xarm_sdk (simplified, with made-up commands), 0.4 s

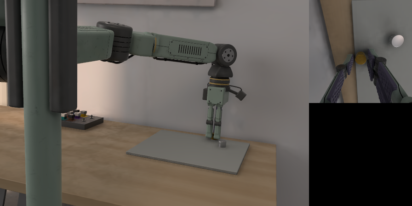R 846 -248 753, 0 0 -100, -100 8 0, 32. Base. Camera -241 -390 1027, 94 30 -18, 32 -95 6
arm.set_servo_cartesian([845.9, -247.6, 753.1, 179.8, 0.0, -94.7])
arm.set_gripper_position(223)
base.move(0.0, 0.0, 0.0)

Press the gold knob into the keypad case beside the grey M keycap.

arm.set_servo_cartesian([845.9, -248.1, 752.7, 179.9, 0.0, -94.8])
arm.set_gripper_position(0)
base.move(0.1, 0.0, 0.0)
